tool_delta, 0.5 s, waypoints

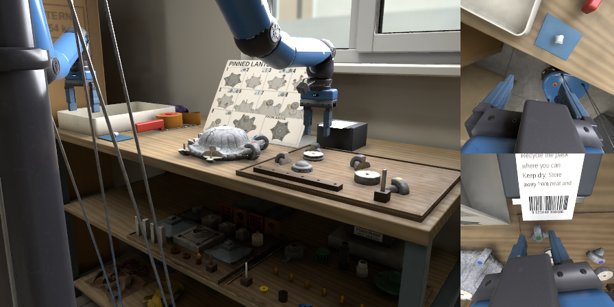R 252 228 1113, 0 100 0, 85 0 -53, 46. L -491 175 1285, 0 100 0, 90 0 -44, 94. Base. Camera 296, 0 25 97, 100 1 0

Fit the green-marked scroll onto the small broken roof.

R494501525500500502490 L500500500 B500500500
